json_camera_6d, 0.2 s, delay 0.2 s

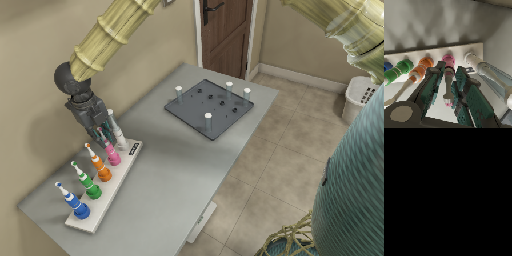R -290 31 789, 8 69 72, 65 -58 49, 22. Base. Camera 724, -7 -69 -72
{"arm": {"position": [-0.290, 0.031, 0.789], "rotation": [-0.760, -0.428, 0.488, 0.645, -0.585, 0.491], "gripper": 0.022}, "base": [0.000, 0.000, 0.000]}

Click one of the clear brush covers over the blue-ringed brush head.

{"arm": {"position": [-0.294, -0.003, 0.752], "rotation": [-0.760, -0.428, 0.488, 0.645, -0.585, 0.491], "gripper": 0.022}, "base": [0.000, 0.000, 0.000]}
